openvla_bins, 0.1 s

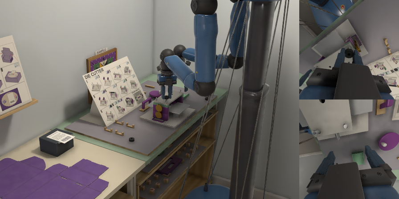R 170 -72 2397, -1 92 39, -86 -21 47, 94. L 90 -18 2161, -1 92 39, -97 9 -23, 26. Base. Camera 1001, 1 -92 -39

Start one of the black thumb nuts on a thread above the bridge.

128 128 128 128 128 128 255 128 130 129 128 128 128 0 128 128 128
